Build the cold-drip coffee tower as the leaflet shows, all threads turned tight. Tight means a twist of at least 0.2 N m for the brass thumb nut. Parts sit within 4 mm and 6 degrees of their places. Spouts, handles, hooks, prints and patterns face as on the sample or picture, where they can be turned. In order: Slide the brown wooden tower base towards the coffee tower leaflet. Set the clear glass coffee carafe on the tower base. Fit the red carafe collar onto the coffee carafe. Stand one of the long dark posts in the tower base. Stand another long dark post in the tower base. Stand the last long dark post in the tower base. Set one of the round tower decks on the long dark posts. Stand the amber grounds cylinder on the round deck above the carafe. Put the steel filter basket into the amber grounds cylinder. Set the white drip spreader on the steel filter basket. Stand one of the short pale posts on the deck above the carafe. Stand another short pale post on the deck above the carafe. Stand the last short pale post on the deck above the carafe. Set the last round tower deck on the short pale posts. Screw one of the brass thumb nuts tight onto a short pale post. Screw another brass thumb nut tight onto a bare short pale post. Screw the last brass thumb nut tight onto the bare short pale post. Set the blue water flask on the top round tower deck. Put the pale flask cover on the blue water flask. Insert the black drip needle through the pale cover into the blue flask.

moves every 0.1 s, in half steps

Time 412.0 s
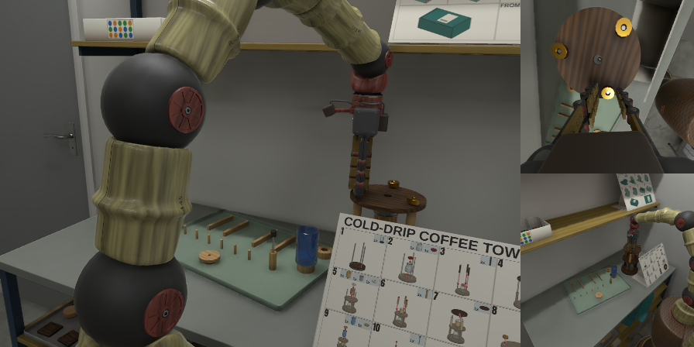C516 R561573478500600501491501400037e498473398

R499496498501386497500
R497496499501386497500
R496496498499386498500
R496498498499386498500
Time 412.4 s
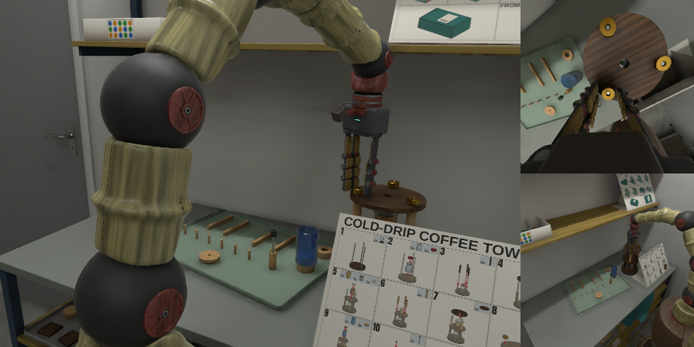C516 R561573478500600501567500425037e498473398

R499498498499386498500
R499496498499386498500
R499496498501386497500
R496496498501386497500
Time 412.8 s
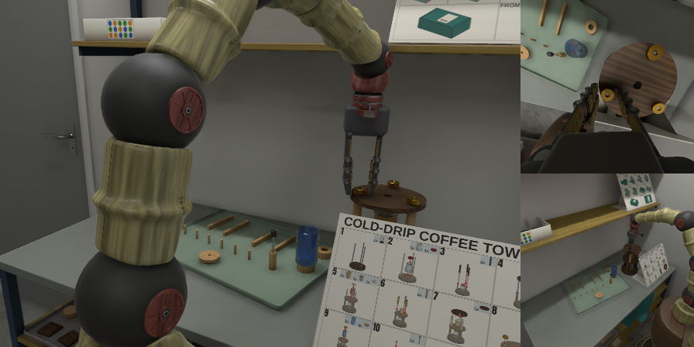C516 R561573478500600501600500498037e498473398

R496496498499386498500
R496496498499384498500
R499498498499386498500
R498498497499386498500
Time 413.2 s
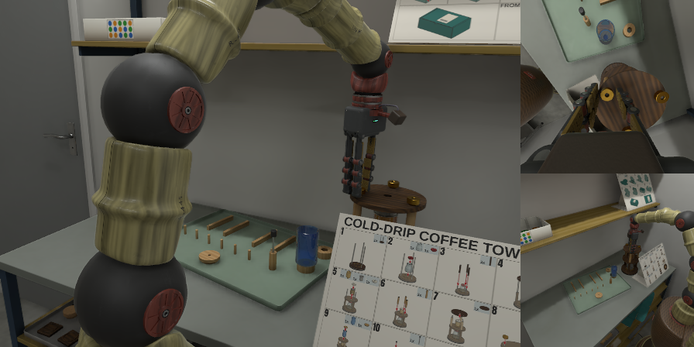C516 R561573478500600500569500572037e498473398

R496496498499386498500
R496496498502386499500
R496496498502386499500
R498496497499386498500
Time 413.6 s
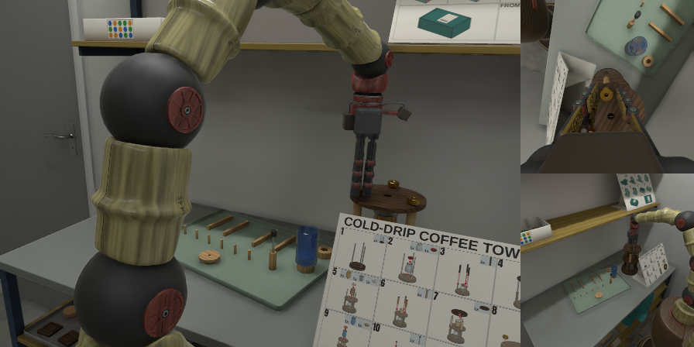C516 R561573478500600501495499600037e498473398

R499496498499386498500
R497496499499394498500
R497496499502432499500
R496496498502472499500
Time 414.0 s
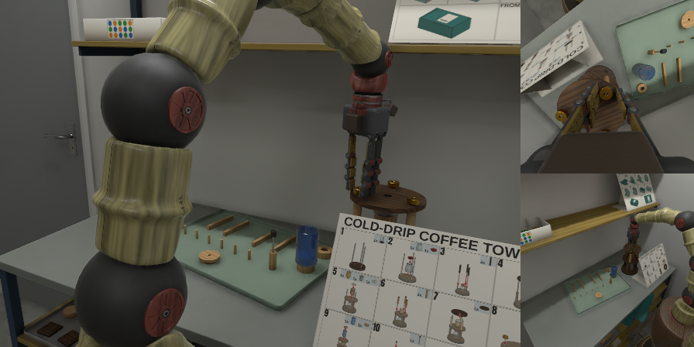C516 R561573478500600501438499579037e498473398

hold
hold
R499496498500502500481
R499496498500504500500
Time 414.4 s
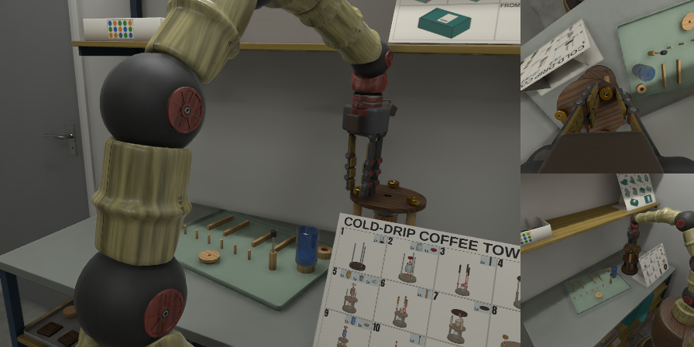C516 R561573478500600501438500579037e498473398

R499496498500506500500
R496498498500514500500
R496498498500552500500
R496498498501590502500
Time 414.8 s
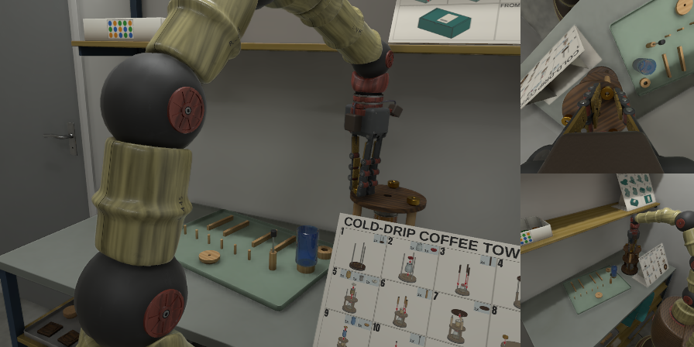C516 R562573478501600501460500592027e498473398

R496496501501610502500
R496496501501616502500
R494496502501616502500
R494496502501616502500
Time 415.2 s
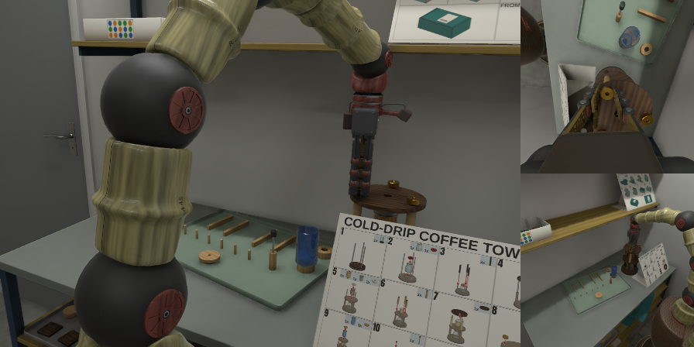C516 R562573478501600500539500592027e498473398

R494496502502616503500
R494496502502616503500
R494496502502616503500
R494496502501616502500
